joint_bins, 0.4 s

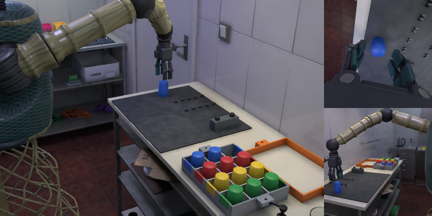R joints 113 -12 52 72 -50 -61 53, 747 294 123, 0 0 -100, 21 -98 0, 66. Torso joints 688. Base. Camera 227 -1512 841, 25 87 -44, 96 -27 1

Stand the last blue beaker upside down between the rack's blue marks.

119 126 125 127 121 134 131 151 128 128 128 128
